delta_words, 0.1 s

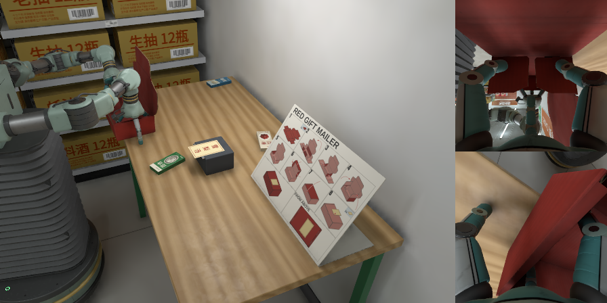R -383 813 1287, -2 100 3, -43 -3 90, 136, tips 0 -76 146, 65 38 147, -66 38 147. L -498 772 1508, 33 67 -67, 63 37 68, 88, tips 0 53 147, 45 -26 147, -45 -26 147. Base. Camera 828, 0 58 82, 100 0 0

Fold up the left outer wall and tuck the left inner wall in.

R left 2 down 18 near 2 tipnear 2 tipright 2 open 6t500501500i509501497m497499500 L right 0 open 6t500502500i503498500m497498500 B500500500
